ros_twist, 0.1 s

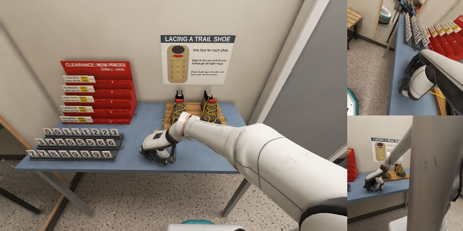R 402 248 0, -1 0 -100, 35 94 0, 6, tips 24 48 155, 25 90 156, 9 62 104, -14 58 92, -30 55 84. Base. Camera 26 158 587, 78 1 -63, 2 -100 0

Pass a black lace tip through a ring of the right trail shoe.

twist: {linear: {x: 0.089, y: -0.029, z: 0.023}, angular: {x: 0.00, y: 0.00, z: 0.00}}
gripper: {position: 0.005}
thumb: {thumb_x: 0.000, thumb_y: 0.000, thumb_z: 0.000}
index: {index_x: 0.003, index_y: -0.034, index_z: 0.009}
middle: {middle_x: 0.000, middle_y: 0.000, middle_z: 0.000}
ring: {ring_x: 0.001, ring_y: -0.011, ring_z: 0.018}
little: {little_x: -0.004, little_y: -0.002, little_z: 0.009}
cmd_vel: {linear: {x: 0.000, y: 0.000}, angular: {z: 0.00}}
